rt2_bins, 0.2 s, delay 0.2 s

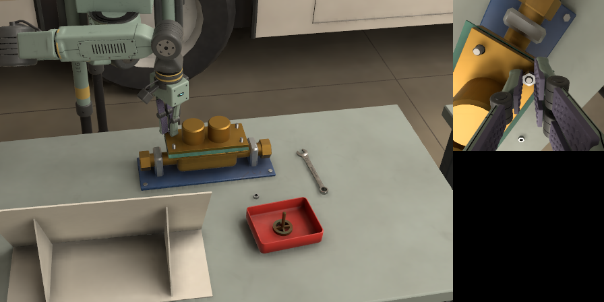R 540 161 121, 0 0 -100, -76 -65 0, 11. Base. Camera 1814 242 1130, -76 3 -65, 2 100 3

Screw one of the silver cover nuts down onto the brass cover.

0 128 128 128 127 129 126 199 128 128 128
